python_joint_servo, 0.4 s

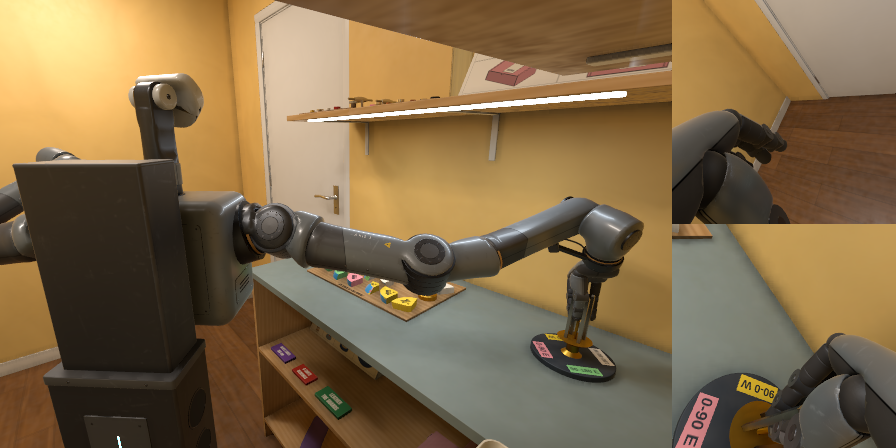R joints -30 74 66 46 73 -86 -43, 114 -865 114, -16 8 -98, 90 -40 -18, 0, tips 17 41 122, 24 50 125, 6 56 123, -14 58 122. L joints -31 74 55 131 84 -82 23, 416 440 247, 0 -1 -100, -100 -1 0, 96, tips 17 13 122, 29 -106 123, 6 -107 125, -18 -107 121. Torso joints 588. Base. Camera -579 -384 495, 97 7 -25, 7 -100 -1
right.servo_j([-0.519, 1.286, 1.143, 0.804, 1.281, -1.508, -0.755])
right.gripper.move(0.000)
right.move_thumb(0.017, 0.041, 0.122)
right.move_index(0.024, 0.050, 0.125)
right.move_middle(0.006, 0.056, 0.123)
right.move_ring(-0.014, 0.058, 0.122)
left.servo_j([-0.535, 1.300, 0.967, 2.293, 1.471, -1.439, 0.396])
left.gripper.move(0.096)
left.move_thumb(0.017, 0.013, 0.122)
left.move_index(0.029, -0.106, 0.123)
left.move_middle(0.006, -0.107, 0.125)
left.move_ring(-0.018, -0.107, 0.121)
torso.move(0.588)
base.move(0.000, 0.000, 0.000)

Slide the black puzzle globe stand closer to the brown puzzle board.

right.servo_j([-0.624, 1.051, 1.252, 1.300, 1.188, -1.568, -0.393])
right.move_thumb(0.021, 0.069, 0.108)
right.move_index(0.022, 0.031, 0.115)
right.move_middle(0.006, 0.052, 0.121)
right.move_ring(-0.013, 0.050, 0.119)
left.servo_j([-0.538, 1.293, 0.964, 2.287, 1.470, -1.435, 0.386])
